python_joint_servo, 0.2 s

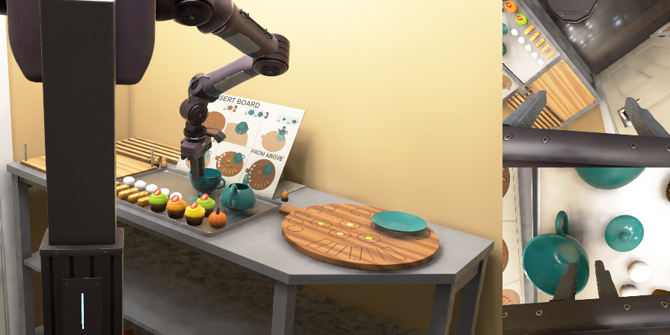R joints 48 51 -80 86 -56 -33 57, 469 -292 74, 16 -11 -98, -82 54 -20, 24. L joints 150 19 -137 83 -81 56 135, 513 189 592, 0 0 -100, 0 100 0, 110. Torso joints 910. Base. Camera -1384 -116 665, 94 -17 -29, -16 -99 5
right.servo_j([0.830, 0.882, -1.393, 1.496, -0.982, -0.582, 0.992])
right.gripper.move(0.024)
left.servo_j([2.611, 0.329, -2.395, 1.455, -1.411, 0.980, 2.351])
left.gripper.move(0.110)
torso.move(0.910)
base.move(0.000, 0.000, 0.000)

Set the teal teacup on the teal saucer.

right.servo_j([0.812, 0.858, -1.405, 1.446, -0.932, -0.577, 0.954])
left.servo_j([2.612, 0.331, -2.394, 1.457, -1.412, 0.980, 2.352])
